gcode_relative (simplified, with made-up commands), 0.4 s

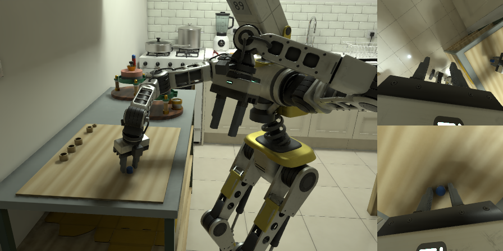R 524 -96 29, 7 -25 -97, -97 -26 0, 37. L 397 281 294, 30 6 -95, 21 -98 0, 50. Base. Camera 797 861 575, -43 -82 -37, -89 46 2

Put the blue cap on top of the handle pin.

T1 G91 G1 X-0.5 Y0.2 Z-3.3 A0.0 B0.0 C0.0 S0.5
